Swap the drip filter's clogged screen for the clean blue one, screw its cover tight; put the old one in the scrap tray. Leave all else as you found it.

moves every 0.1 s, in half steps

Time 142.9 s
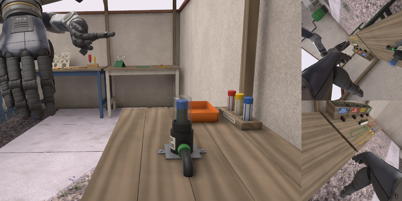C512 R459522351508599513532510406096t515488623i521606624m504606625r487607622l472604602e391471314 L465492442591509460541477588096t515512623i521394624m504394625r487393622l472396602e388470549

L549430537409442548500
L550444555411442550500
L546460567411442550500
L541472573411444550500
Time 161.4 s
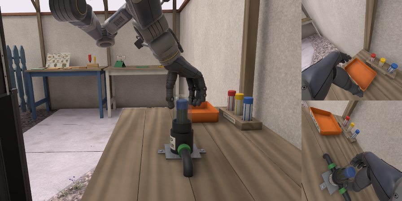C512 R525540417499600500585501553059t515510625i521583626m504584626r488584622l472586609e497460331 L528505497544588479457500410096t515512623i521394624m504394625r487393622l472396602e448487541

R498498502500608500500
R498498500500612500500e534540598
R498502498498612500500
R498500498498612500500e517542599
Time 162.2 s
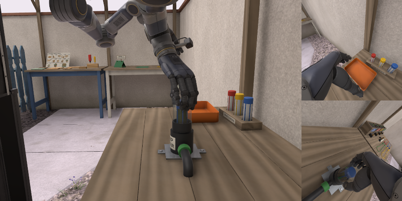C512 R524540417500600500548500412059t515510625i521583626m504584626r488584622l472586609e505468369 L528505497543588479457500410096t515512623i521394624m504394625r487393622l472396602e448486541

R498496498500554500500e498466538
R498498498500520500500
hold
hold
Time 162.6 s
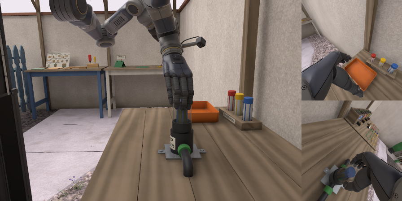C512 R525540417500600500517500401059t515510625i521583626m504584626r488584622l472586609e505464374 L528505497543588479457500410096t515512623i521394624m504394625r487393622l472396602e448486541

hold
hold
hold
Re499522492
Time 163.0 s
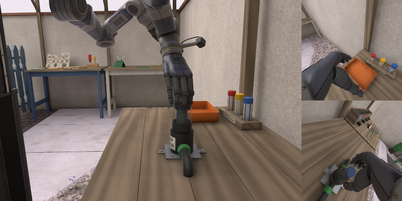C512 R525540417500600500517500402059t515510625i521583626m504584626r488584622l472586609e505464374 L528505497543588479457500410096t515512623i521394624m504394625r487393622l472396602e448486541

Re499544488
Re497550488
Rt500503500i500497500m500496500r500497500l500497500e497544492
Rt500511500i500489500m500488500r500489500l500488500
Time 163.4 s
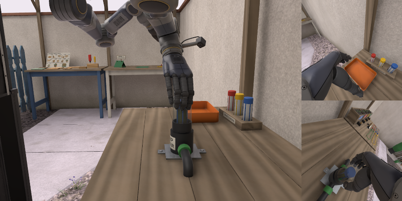C512 R525540417499600500517500402058t515510625i521583626m504584626r488583622l472586609e505473371 L528505497543588479457500410096t515512623i521394624m504394625r487393622l472396602e448486541

Rt500507499i500497499m500498499r500494500l500494500
Rt501516498i499492499m500498499r500497500l500498500
R498498498500498500500t502528493i499486497m500494497l500501500
Rt502531492i499483497m500491498
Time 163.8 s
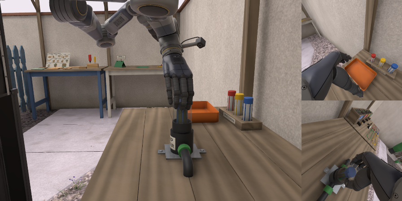C512 R525540417499600500518500402047t516518624i521580625m504579625r488576622l472579609e505474371 L528505497544588479457500410096t515512623i521394624m504394625r487393622l472396602e448487541

R498496496500496498500t502532491i499479496m501488498r500499500l500499500
R498496496500478498500i499478496r500496500l500496500
R498496496500458500500t502532491m501488497e503478482
R500496496502434500500
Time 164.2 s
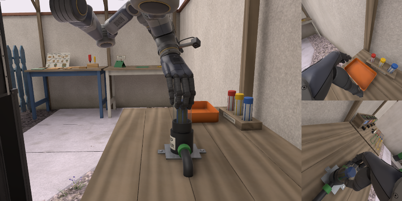C512 R524540417500600500534500406046t516518624i521579625m504578625r488573622l472575609e505472369 L528505497543588479457500410096t515512623i521394624m504394625r487393622l472396602e448486541

R500496498502414500500
R500496498500400500500t502532491i499480497e500460440
R500496498500392500500
R500498498500390498500t502530492i500482497m501490498e488454415
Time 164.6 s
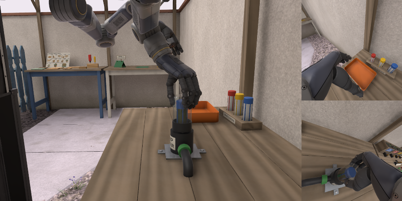C512 R524540417499600500588501452046t515517624i521579626m503578625r488572622l472575609e505464356 L528505497544587479457500410096t515512623i521394624m504394625r487393622l472396602e448486541

R500498498502390498500
R500498498502390500500t502529493i499483497m501491498e470460404
R502498498500390500500t502528493e464454410
R500498500500396500500t502527493i499484497e465450432
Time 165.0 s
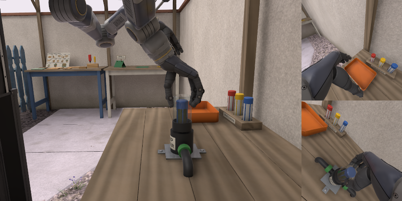C512 R524540417500600499595500532046t515517625i521579626m504578625r488572622l472575609e499455337 L528505497544588479457500410096t515512623i521394624m504394625r487393622l472396602e448487541

R500498500502406502500e474438466
R500498500502422502500
R500498500502446500500i499483497
R500498500502464500500t501528493e496454524
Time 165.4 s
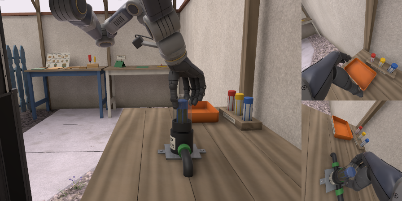C512 R524540417499600499561501579046t516517624i521579626m504578625r488572622l472575609e495442335 L528505497543588479457500410096t515512623i521394624m504394625r487393622l472396602e448486541

R500498502502470500500e499476516
R500498502500472498500
R500498502500472498500
R500498502500470500500
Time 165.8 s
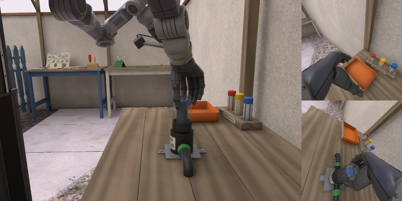C512 R524540417500600499546501589046t516517624i521579626m504578625r488572622l472575609e495442333 L528505497544588479457500410096t515512623i521394624m504394625r487393622l472396602e448486541

R500498502502468502500e492600444
R500498502500452500500e489628451
R500496502500436500500e490644475
R500496502502426500500e498622506
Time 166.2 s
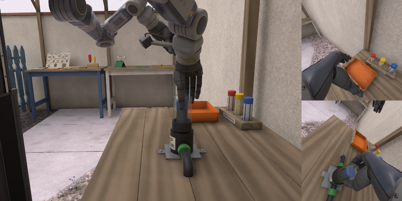C512 R524540417500600499510501600046t516517625i521579626m504577625r488572622l472575609e493467324 L528505497544588479457500410096t515512623i521394624m504394625r487393622l472396602e448486541

R500498502502412500500
R498498502500396500500
R498498502500388502500e544514597
R498498502500388502500t499529492i499482497
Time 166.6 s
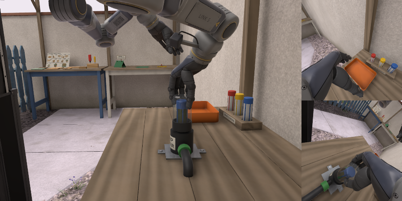C512 R525540417500600500441500581046t517517624i521579626m504578625r488572622l472575609e498478337 L528505497544588479457500410096t515512623i521394624m504394625r487393622l472396602e448486541

R496498502500400500500e535488604
R496498502500416500500e526478592
R496496502498448500500t499529492
R496496500498480502500
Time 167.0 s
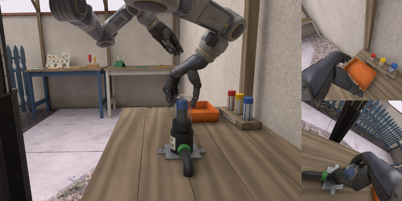C512 R525540417500600500406500534046t517517624i522579626m504578625r488572622l472575609e504475354 L528505497543588479457500410096t515512623i521394624m504394625r487393622l472396602e448486541

hold
Rt498529492
Rt498523494i499485497m500492498
Rt499509499i500494500m500497500
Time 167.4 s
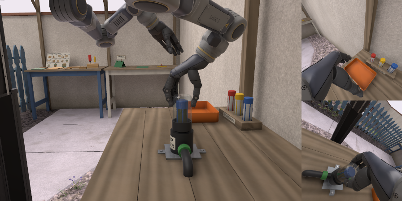C512 R525540417500600500405500532046t516517624i522579626m504578626r488572622l472575609e504475355 L528505497544588479457500410096t515512623i521394624m504394625r487393622l472396602e448486541

R496498500500502500500t501499500i500501500m500501500r500501500l500501500
Rt501498500i500502500m500502500r500502500l500502500
R496498500498504500500t500498500i500503500m500503500r500504500l500504500
R496498498498522500500t500497500i500504500m500504500r500505500l500505500
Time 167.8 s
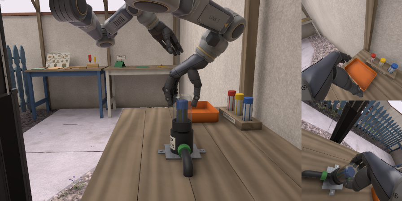C512 R525540417500600500406500535053t517514625i522583626m504581626r488575622l472578609e504475355 L528505497543588479457500410096t515512623i521394624m504394625r487393622l472396602e448486541

R496498498500544500500t499493500i499504500r500510500l500508500
R496500494500568500500t498495500i499500500r500508500l500507500e483504431
R496500494500586500500t498498500
R498498496500600500500e462500402
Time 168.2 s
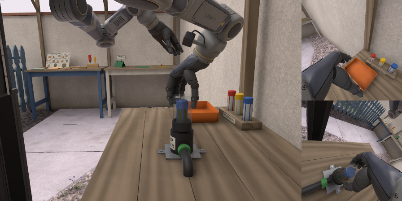C512 R525540417500600499439500579059t515509625i521584626m504583626r488584622l472586609e500476340 L528505497543588479457500410096t515512623i521394624m504394625r487393622l472396602e448486541

R498498498500606500500
R496498498502600500500t500501500e465472426
R496498500502590500500
R498498498500578500500e490428475
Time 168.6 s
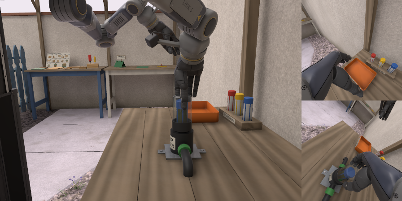C512 R524540417500600500506500600058t515510625i521584626m504583626r488584622l472586609e493470325 L528505497544588479457500410096t515512623i521394624m504394625r487393622l472396602e448487541

R498498500500562500500
R500500500500550500500
R498500500502544500500e508424528
R498498498500542500500e508432532
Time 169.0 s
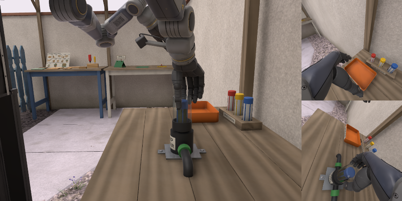C512 R525540417500600500542500591058t515510625i521583626m504583626r488584622l472586609e493453327 L528505497543588479457500410096t515512623i521394624m504394625r487393622l472396602e448486541

R494498498500544500500e505476518
R494500500500550500500e501536490
R498500500502556500500e501576484
R502498498502560500500
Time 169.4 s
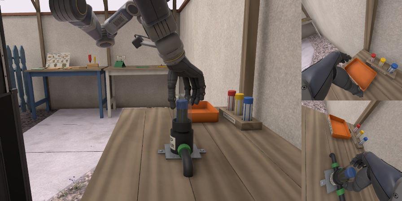C512 R524540417499600500573501569058t515510625i521583626m504583626r488584622l472586609e494457326 L528505497543588479457500410096t515512623i521394624m504394625r487393622l472396602e448486541

R502498498500570498500
R500498500498590498500e527556546
R498498502500604500500e535550578
R498498502500610500500e536544598
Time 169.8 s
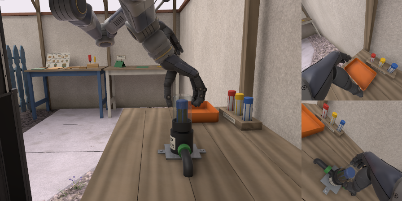C512 R525539417499600501599501517058t515510625i521583626m504583626r488584622l472586609e499469335 L528505497543588479457500410096t515512623i521394624m504394625r487393622l472396602e447486540

R498500500498612500500e535528606
R496500498498612500500e525526611
R498498498498612500500e517514601
R496500498498610502500e513482599
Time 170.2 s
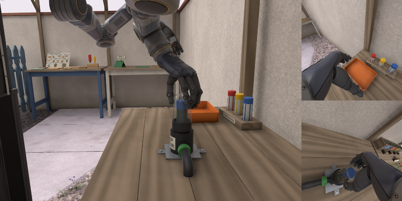C512 R525540417500600501572501430058t515510625i521583626m504583626r488584622l472586609e504475357 L528505497544588479457500410096t515512623i521394624m504394625r487393622l472396602e448486541

R496500498498606500500e508458592
R498498500498594500500e503450574
R498498500500570500500e499456552 Le504500500
R498498498500536500500
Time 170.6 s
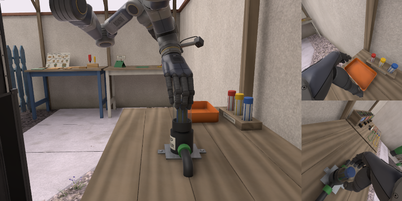C512 R525540417500600500519500402058t515510625i521583626m504583626r488584622l472586609e505466372 L528505497543588479457500410096t515512623i521394624m504394625r487393622l472396602e448486541

hold
hold
hold
hold
hold
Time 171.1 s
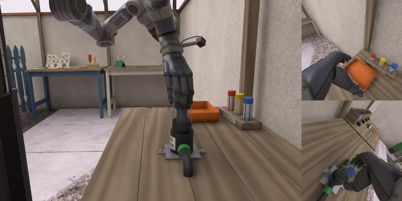C512 R524540417500600500517500402058t515510625i521583626m504583626r488584622l472586609e505465373 L528505497544588479457500410096t515512623i521394624m504394625r487393622l472396602e448486541

hold
R498498498e500522494
Rt500501500i500501500m500499500r500499500e499534492
Rt500509500i500492500m500490500r500491500l500491500
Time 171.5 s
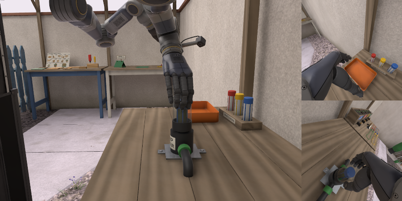C512 R524539417499600500517500402058t515510625i521584626m504583626r488584622l472586609e505469372 L528505497544588479457500410096t515512623i521394624m504394625r487393622l472396602e448486541

Rt500511500i500490500m500489500r500488500l500489500
Rt500505500i500490500m500494500r500495500
R498498500502498500500t500506499i500497499m501498499r500497500
R498500500t501520496i500491498m501495498
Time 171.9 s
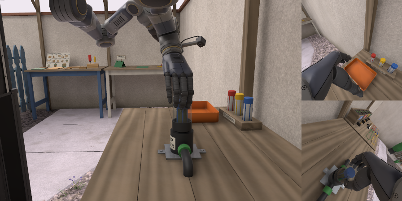C512 R524539417499600500518500402049t515514625i521578626m504578626r488575622l472575609e505469372 L528505497544588479457500410096t515512623i521394624m504394625r487393622l472396602e448486541

R498500500500498498500t502533492i499484497m501491497
R498498498500484498500t502533491i499482496m500489497
R498498498500464500500t503534490i499479495m500486496r500497500l500498500
R500498496500440500500
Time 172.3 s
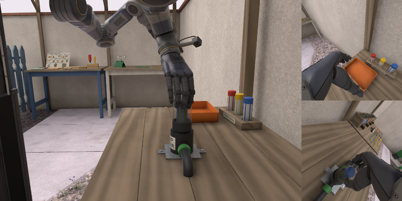C512 R524540417500600500531500405046t515518624i521579625m503578626r488572622l472574609e505469370 L528505497543588479457500410096t515512623i521394624m504394625r487393622l472396602e448486541

R500498496500420500500i499479496
R500498496502404500500e500466442
R500498498502394500500t502532491m501487497e496456432
R500498498500390498500t502531491i500481496
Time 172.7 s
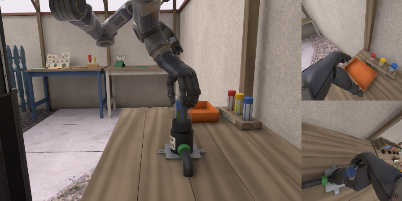C512 R524540417499600500585501447046t515517624i521578625m503578625r488570622l472573609e505461358 L528505497544588479457500410096t515512623i521394624m504394625r487393622l472396602e448486541

R500498498500390498500t502530492i500482497m502488497e482458411
R500498498500390500500t502529493
R500498498500390500500t502528493i499483497e466458408
R500498500502394500500i499484497m501489497
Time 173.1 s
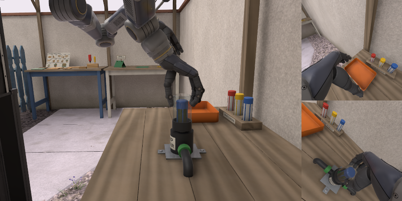C512 R524539417500600499596501527046t515517624i522578625m504578625r488570622l472573609e500453339 L528505497543588479457500410096t515512623i521394624m504394625r487393622l472396602e448486541

R498500500502400502500t502527493e469442458
R498500500502414502500t502527494m500489498
R498498500502442500500t502527493
R498498500502466500500t502528493i499483497
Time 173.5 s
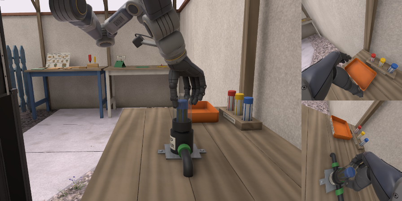C512 R524539417499600499566501575046t515517624i522578625m504578626r488570622l472573609e495440336 L528505497544588479457500410096t515512623i521394624m504394625r487393622l472396602e448486541

R500498500502474500500e498464528
R500498500500476498500e500496504
R500498500500476498500
R500500502500474500500
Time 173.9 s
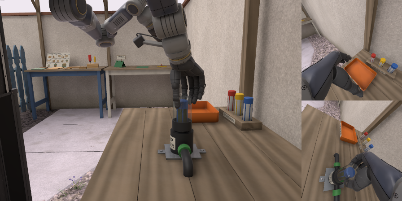C512 R524539417500600499550500587046t516517624i522578625m503577626r488570622l472573609e494438337 L528505497544588479457500410096t515512623i521394624m504394625r487393622l472396602e448486541

R498498502500474500500
R498498500502474500500e495582450
R498498502500464500500e493602454
R498498502500446500500e490632465 Le502500500
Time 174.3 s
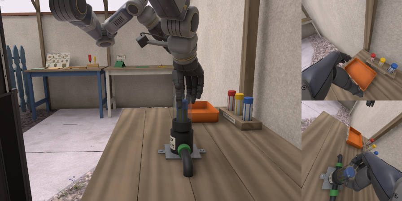C512 R524539417500600499527500596046t516516624i522578625m503577626r488570622l472573609e493455326 L528505497543588479457500410096t515512623i521394624m504394625r487393622l472396602e448486541

R498498500502432500500e493636488
R498498500500420500500t500528493i499485497m501490497
R498498500500404500500
R498498500500392500500
